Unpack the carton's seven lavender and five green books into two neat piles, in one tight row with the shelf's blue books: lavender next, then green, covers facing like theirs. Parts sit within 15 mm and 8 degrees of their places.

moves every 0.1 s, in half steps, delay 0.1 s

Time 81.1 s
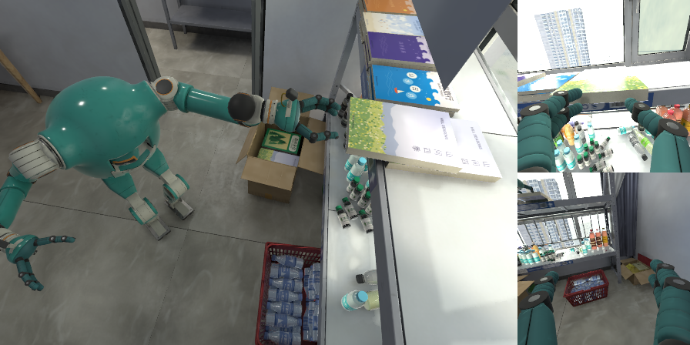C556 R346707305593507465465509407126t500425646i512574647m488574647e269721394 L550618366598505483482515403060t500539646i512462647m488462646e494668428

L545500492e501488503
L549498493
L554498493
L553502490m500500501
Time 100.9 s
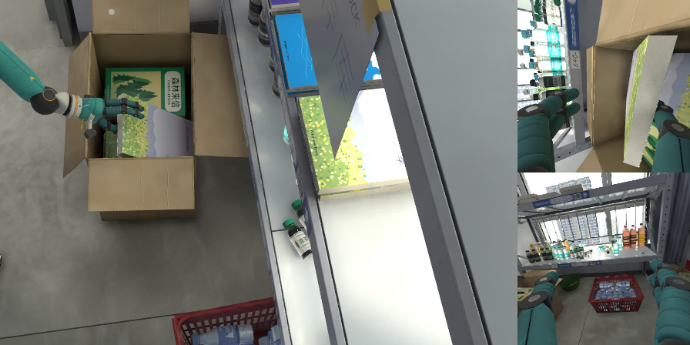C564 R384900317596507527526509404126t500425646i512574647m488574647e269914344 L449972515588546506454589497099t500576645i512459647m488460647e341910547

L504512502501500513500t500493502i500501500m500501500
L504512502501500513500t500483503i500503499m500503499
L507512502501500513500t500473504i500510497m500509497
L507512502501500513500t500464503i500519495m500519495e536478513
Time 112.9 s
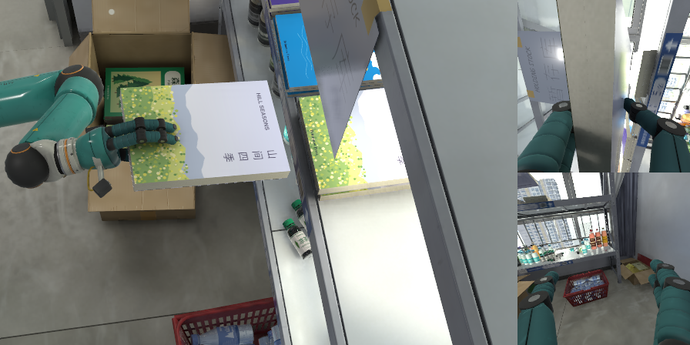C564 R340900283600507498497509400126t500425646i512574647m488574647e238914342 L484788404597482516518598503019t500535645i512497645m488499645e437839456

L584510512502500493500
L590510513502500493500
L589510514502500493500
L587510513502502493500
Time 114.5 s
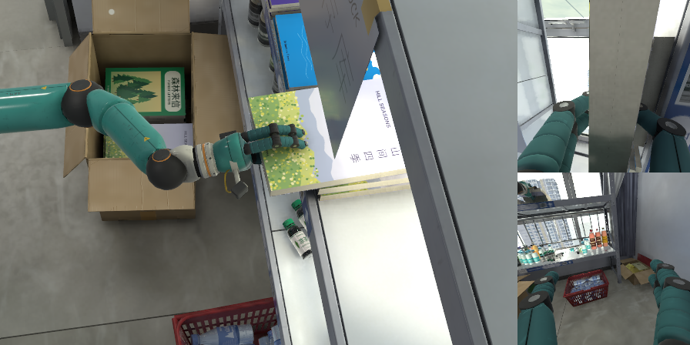C564 R340900283600507498497509400126t500425646i512574647m488574647e238914342 L539805412597481516519598503019t500536645i512500644m488500644e439848454

L503514500500500503500
L503512500
hold
L501498501500500497500
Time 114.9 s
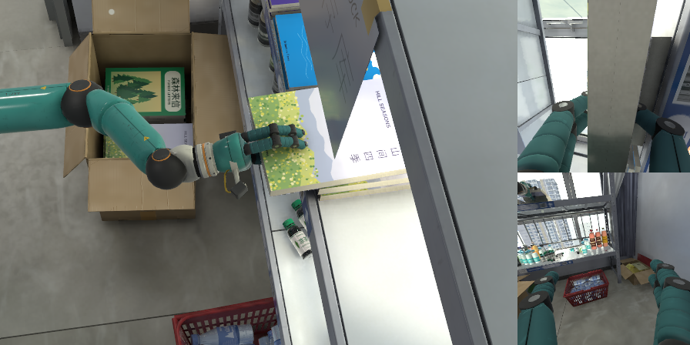C564 R340900283600507498497509400126t500425646i512574647m488574647e238914342 L539805412597481516518598504019t500534646i512498644m488499645e439848454

hold
L500500500
hold
L500496500500500497500
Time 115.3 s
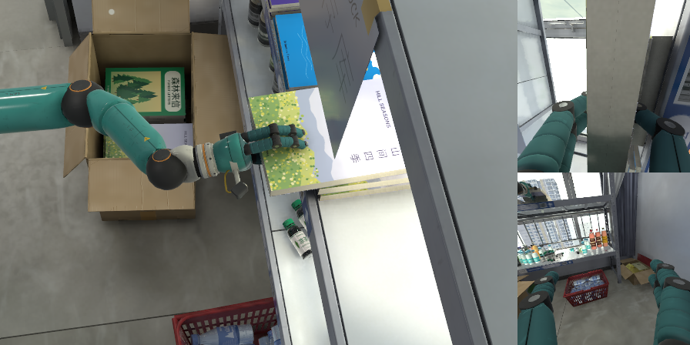C564 R340900283600507498497509400126t500425646i512574647m488574647e238914342 L539805412597481516519598504019t500535646i512498644m488499644e439848454

hold
hold
hold
L500496500500500497500
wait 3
L500500500499500501500t500475494i500513493m500519489
L500506500497500503500t500490498i500505497m500507496
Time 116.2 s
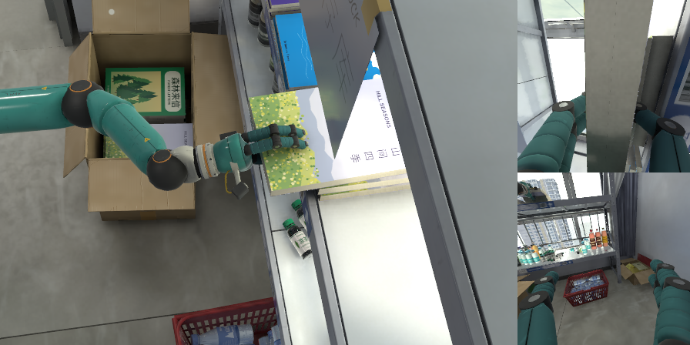C564 R340900283600507498497509400126t500425646i512574647m488574647e238914342 L540805412597480516520598505019t500535646i512499644m488499644e439849454

L500512500496502504500t500501500i500499500m500499500
L501514501t500502500i500498500m500498500
L501512501500500503500t500504500i500498500m500498500
Lt500505500i500498499m500499499
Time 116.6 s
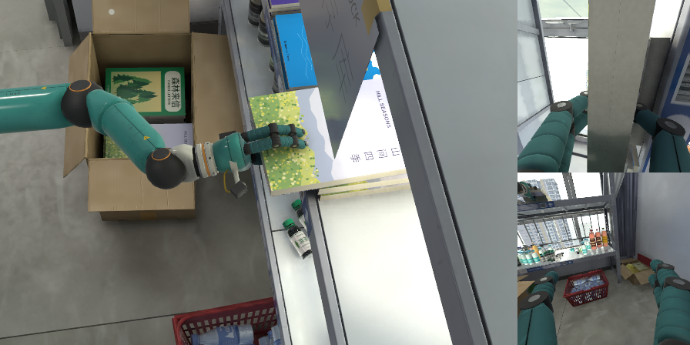C564 R340900283600507498497509400126t500425646i512574647m488574647e238914342 L539805412597482516518598503023t500535646i512495645m488495646e439849454

Lt500511500i500482500m500483500
Lt500514500i500469500m500471499
Lt500509500i500467500m500468499
Lt500503500i500481501m500479500
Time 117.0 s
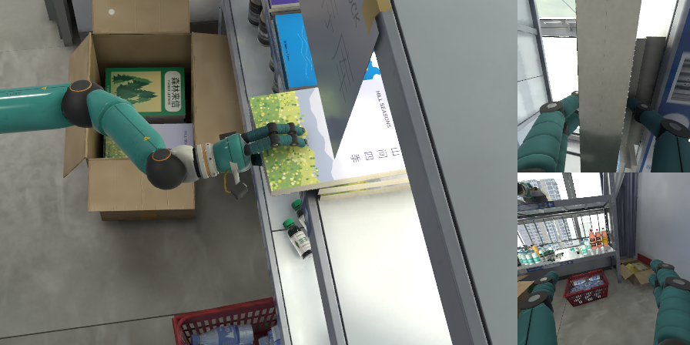C564 R340900283600507498497509400126t500425646i512574647m488574647e238914342 L539807412597483516517599503048t500546646i512480646m488481646e439849454

Lt500497500i500494501m500492501
L499502499t500495500
L494504500t500493500
L482506498t500493500
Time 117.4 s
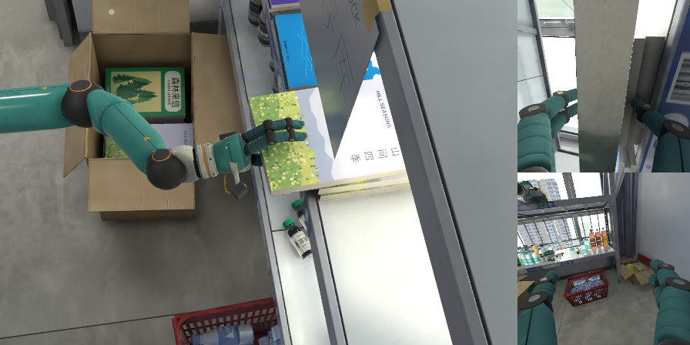C564 R340900283600507498497509400126t500425646i512574647m488574647e238914342 L539807412597483516517599503069t500547646i512461647m488461646e439849454

L471508494500500503500t500494500
L452508492498500510500
L435504491496500517500
L425496489496500520500
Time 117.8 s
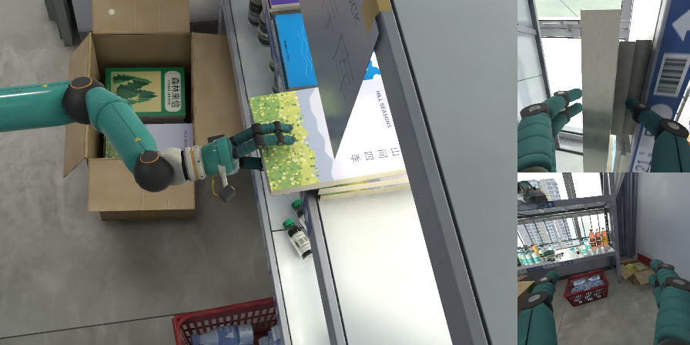C564 R340900283600507498497509400126t500425646i512574647m488574647e238914342 L531808411598488516512599502061t500540646i512462647m488462647e438850458

L423492486498500521500e497474503
L427486488496498520500
L437484490492498515500
L461490492464500503500
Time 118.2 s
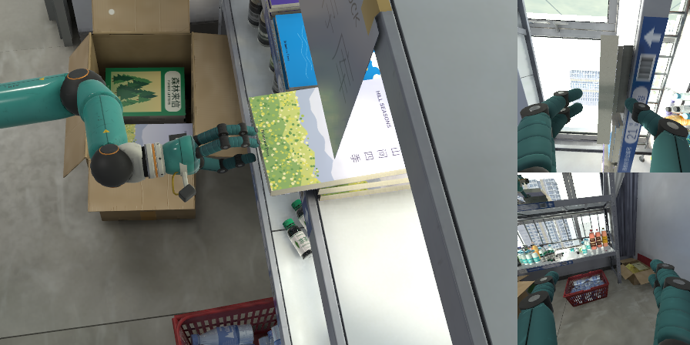C564 R340900283600507498497509400126t500425646i512574647m488574647e239914342 L516807409599501516499600500060t500539646i512462647m488462647e438846459

L486496497428498490500
L500500497407496484500
L501500499400494483500e506530473
L500498500400494483500
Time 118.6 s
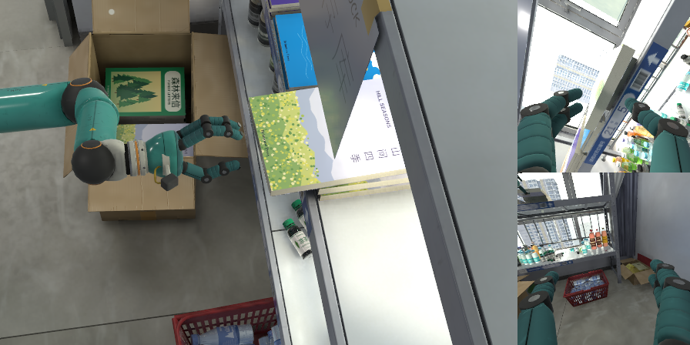C564 R340900283600507498497509400126t500425646i512574647m488574647e239914342 L511806407599505515502589455060t500539646i512462647m488462647e439850454

L499498499400494483500
L500500497410496484500
L501500499427496485500
L510500502457496491500
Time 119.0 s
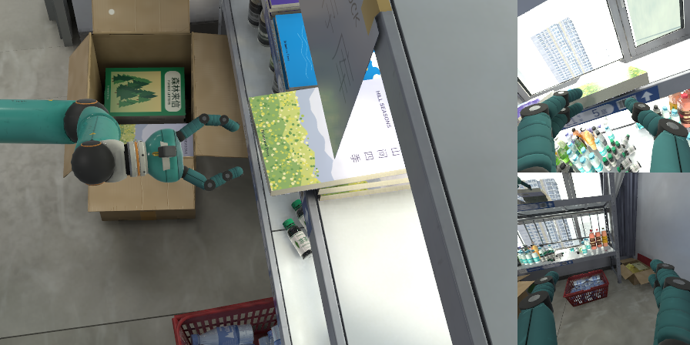C564 R340900283600507498497509400126t500425646i512574647m488574647e239914342 L511805407599505516514528405060t500539646i512462647m488462647e440858445

L522500504e500500500
L532498506
L538498506
L544500506
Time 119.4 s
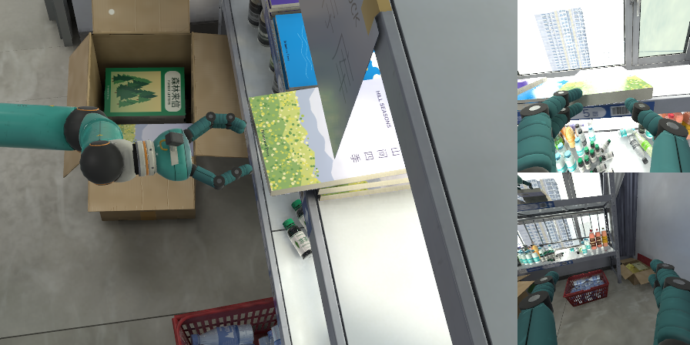C564 R340900283600507498497509400126t500425646i512574647m488574647e238914342 L516805408599505516516515402060t500539646i512462647m488462647e440858445

L549500509
L552500510
L553500508
L551500508
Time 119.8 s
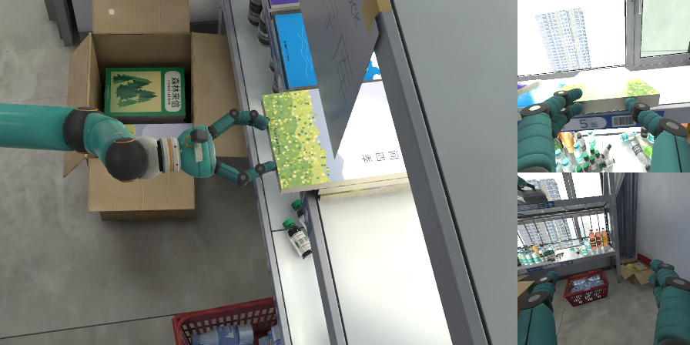C564 R340900283600507498497509400126t500425646i512574647m488574647e238914342 L526805410598505517516516402060t500539646i512462647m488462646e440856443

L546500509
L541498509
L536498507
L532500506t500500499
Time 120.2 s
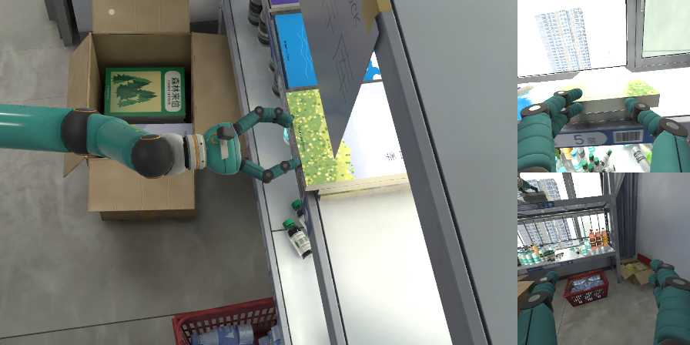C564 R340900283600507498497509400126t500425646i512574647m488574647e238914342 L536805412599505516515516402060t500539646i512462647m488462646e439853441

L528502504
L518500502
L503500500
L465500494t500500501e503514519
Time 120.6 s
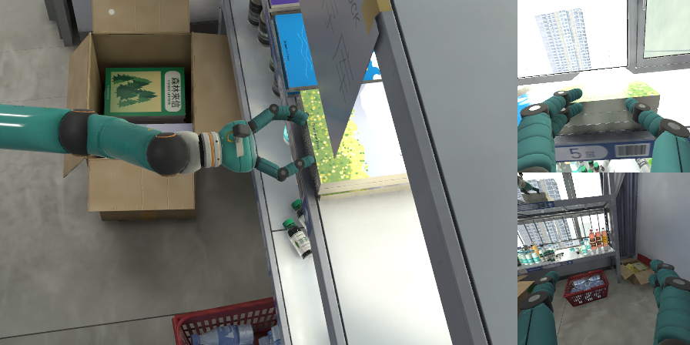C564 R340900283600507498497509400126t500425646i512574647m488574647e238914342 L542805413599505516516516402060t500539645i512462647m488462646e439850438

L430498488e504526529
L416504485499504501500e504532529
L420512483500506503500
L438522486507510505500
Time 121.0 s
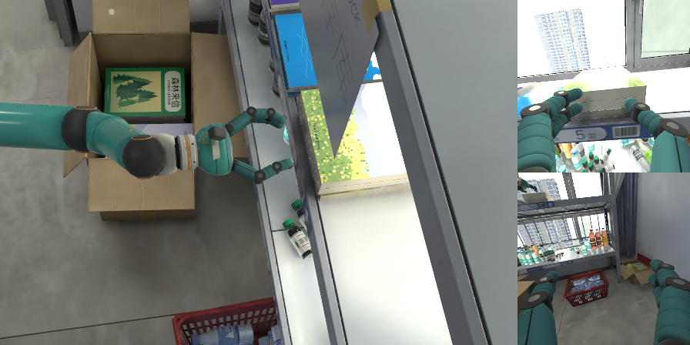C564 R340900283600507498497509400126t500425646i512574647m488574647e239914342 L529805410599505515514515402060t500539646i512462647m488462647e440855443

L461526490511512506500
L482518495
L494506497504502502500
hold
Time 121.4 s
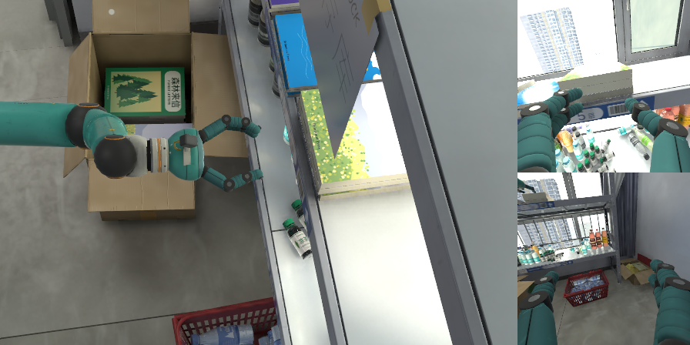C564 R340900283600507498497509400126t500425646i512574647m488574647e238914342 L520810408599507509507521402060t500539646i512462647m488462647e440860448

L500500500
L499502499
L489512497506506503500
L479524492511510506500
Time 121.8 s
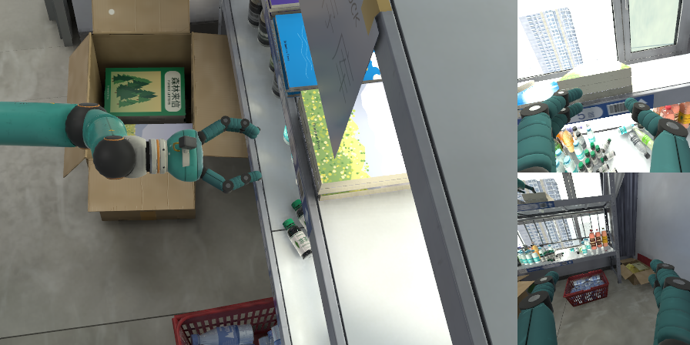C564 R340900283600507498497509400126t500425646i512574647m488574647e238914342 L519810407599508508506522403060t500539646i512462647m488462647e440860448

L476532492514514506500
L476538489515516505500
L476542489515518505500e495520537
L479542489515518505500
